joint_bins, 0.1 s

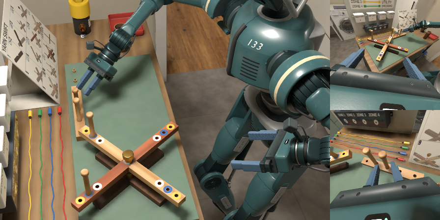R joints 52 67 -66 110 -136 36 37, 558 -271 110, 75 27 -60, 34 -94 0, 32. L joints -41 51 79 132 125 -74 142, 297 346 330, 64 -66 -39, -75 -66 -12, 110. Torso joints 437. Base. Camera 770 1024 1221, -27 -68 -69, -93 37 0

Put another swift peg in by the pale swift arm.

128 126 128 125 128 128 127 74 128 128 128 128 128 128 128 255 128 128 128 128
